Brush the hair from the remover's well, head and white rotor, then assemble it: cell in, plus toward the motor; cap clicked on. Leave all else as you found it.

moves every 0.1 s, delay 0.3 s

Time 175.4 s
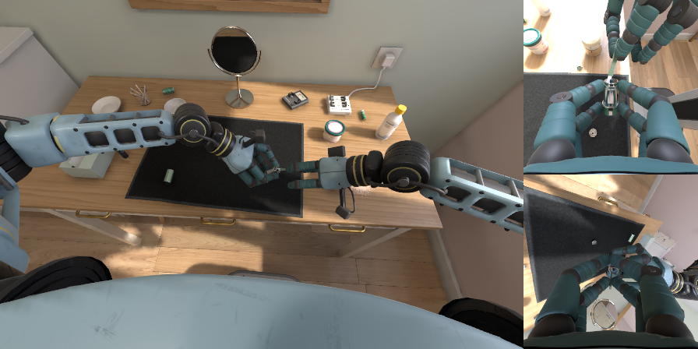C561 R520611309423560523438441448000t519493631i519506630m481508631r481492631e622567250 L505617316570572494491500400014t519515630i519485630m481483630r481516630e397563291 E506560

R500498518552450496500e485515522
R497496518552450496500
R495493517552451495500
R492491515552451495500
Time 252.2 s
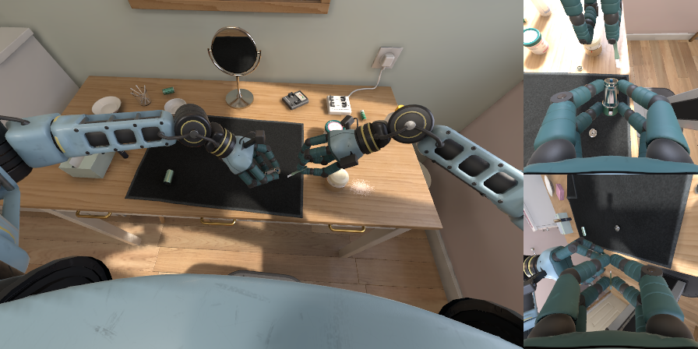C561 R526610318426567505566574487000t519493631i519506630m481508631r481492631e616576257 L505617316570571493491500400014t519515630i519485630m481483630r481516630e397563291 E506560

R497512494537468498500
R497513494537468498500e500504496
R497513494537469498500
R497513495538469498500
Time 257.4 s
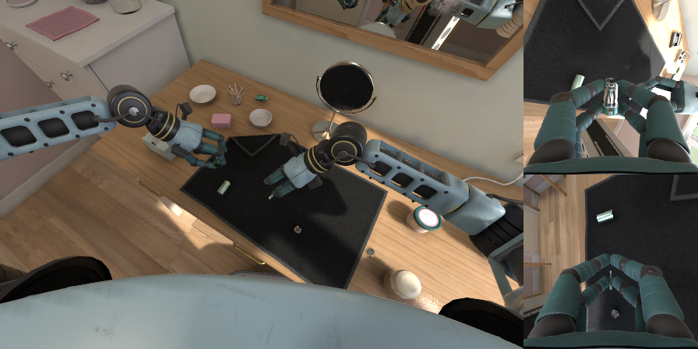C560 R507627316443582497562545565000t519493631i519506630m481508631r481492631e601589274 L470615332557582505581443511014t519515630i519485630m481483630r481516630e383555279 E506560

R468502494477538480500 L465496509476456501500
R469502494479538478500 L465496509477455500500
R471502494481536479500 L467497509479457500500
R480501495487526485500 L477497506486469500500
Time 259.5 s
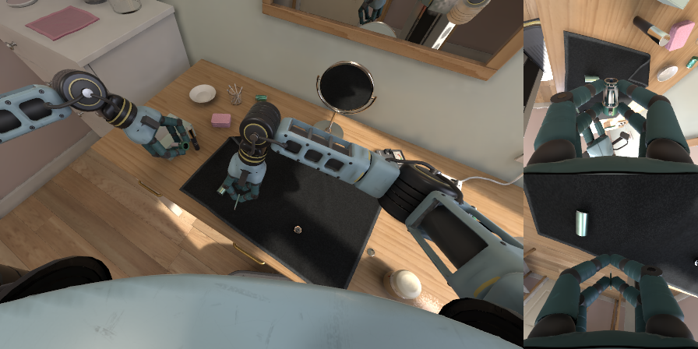C560 R486630312479595479592513464000t519493631i519506630m481508631r481492631e564588292 L445613340546588513512479597014t519515630i519485630m481483630r481516630e378552268 E506560

R500523499 L488498503492482500500
R501521499 L494498501496491500500
R501516499501500500500
R501513499e497506495
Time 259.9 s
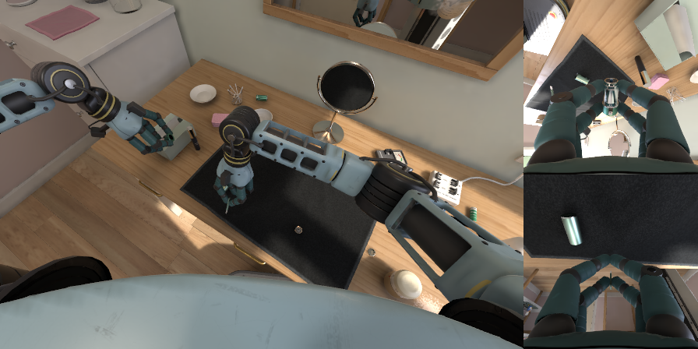C560 R482636311484595473586500449000t519493631i519506630m481508631r481492631e560588291 L436612342541590514474497596014t519515630i519485630m481483630r481516630e379552267 E506560

R501509499
R501507499
hold
hold
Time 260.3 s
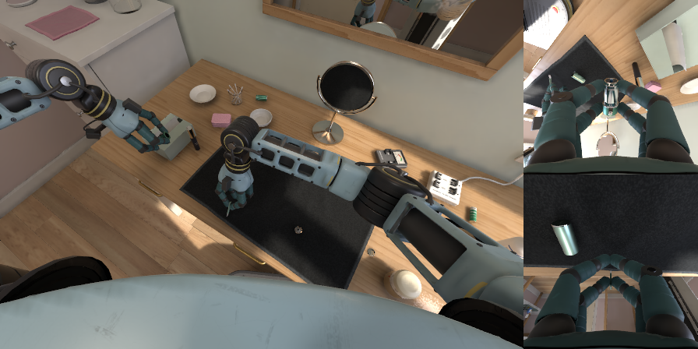C560 R482642311484595473586500449000t519493631i519506630m481508631r481492631e559590290 L434612343540590514466501594014t519515630i519485630m481483630r481516630e378552267 E506560

hold
hold
hold
hold
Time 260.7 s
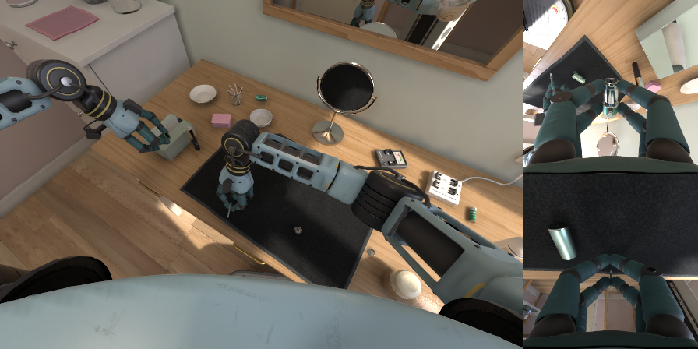C560 R482644311484595474586500449000t519493631i519506630m481508631r481492631e558591289 L434612343540590514466500594014t519515630i519485630m481483630r481516630e378552267 E506560

L502499499
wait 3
R500502499
R500504499
R501504500502500498500
R502503502505500497500
R503502503508500496500
R504502504509500495500
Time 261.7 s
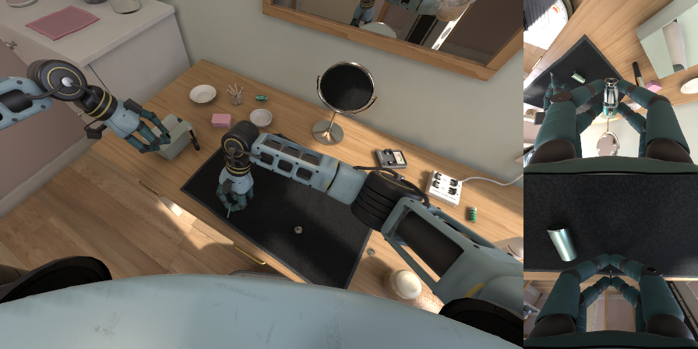C560 R482645311484595474586500449000t519493631i519506630m481508631r481492631e558591289 L434612343540590514466500594014t519515630i519485630m481483630r481516630e378552267 E506560

R504502503509500495500
R503503503509500495500
R502503502509500495500
R502504502509500495500
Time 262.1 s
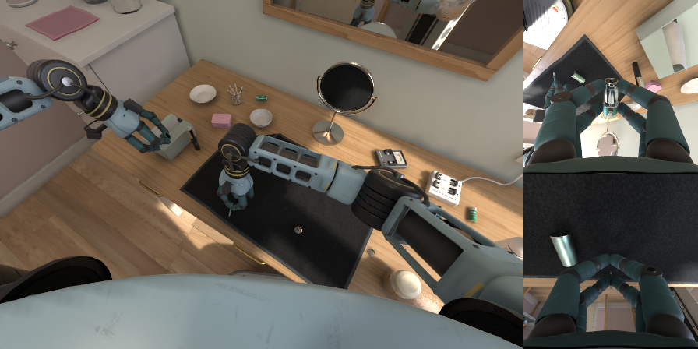C560 R483646313489598482586500449000t519493631i519506630m481508631r481492631e558591289 L434612343540590514466500594014t519515630i519485630m481483630r481516630e378552267 E506560

R502504502509500495500
R502505502509500495500
R502505501509500495500
R502505500509500495500
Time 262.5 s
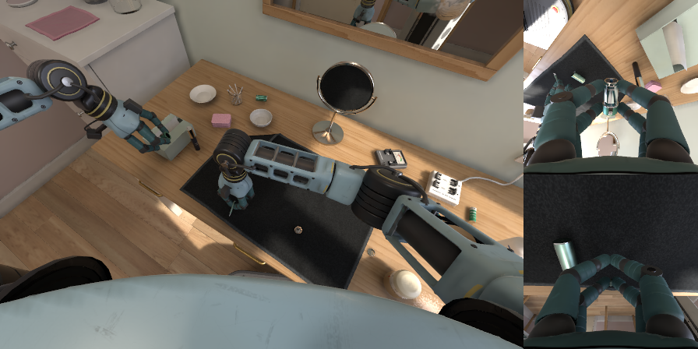C560 R484648314495600492586500449000t519493631i519506630m481508631r481492631e558590290 L434612343540590514466500594014t519515630i519485630m481483630r481516630e378552267 E506560

R502505500509500494500
R502505500509500495500
hold
R501501499504500498500i500497499
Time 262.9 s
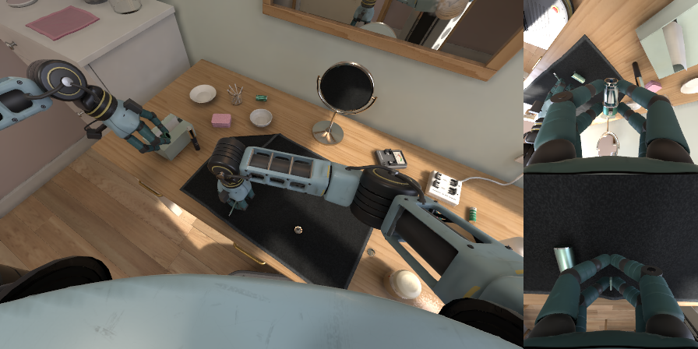C560 R484649315501600502586500449000t519493631i519506630m481508631r481492631e557590290 L434612343540590514466500594014t519515630i519485630m481483630r481516630e378552267 E506560

R500500499t500498500i500502500m500500499r500501499
Rt500491500i500509500m500507500r500493500
R500500499500500500500t500487500i500514500m500512500r500488500
Ri500513501m500512501r500488501
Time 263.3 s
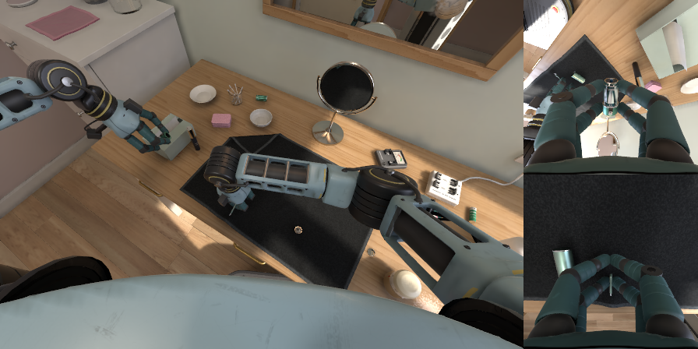C560 R485651316505599509586500449000t519493631i519506630m481508631r481492631e556590290 L434612343540590514466500594014t519515630i519485630m481483630r481516630e378552267 E506560

Rr500492500
Rm500504500r500496500
hold
hold
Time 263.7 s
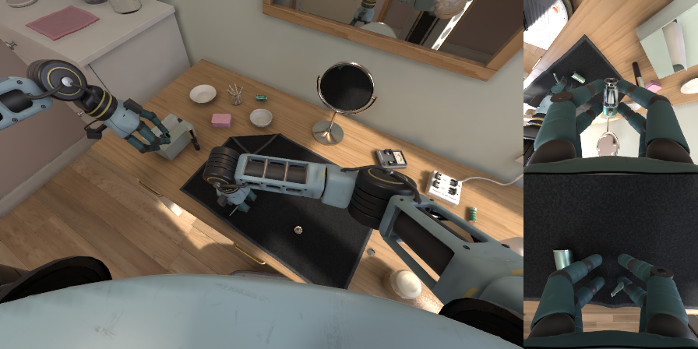C560 R484651316506599509586500449022t519480631i519519631m481519631r481482631e555589290 L434612343540590514466500594014t519515630i519485630m481483630r481516630e378552267 E506560

hold
hold
hold
hold
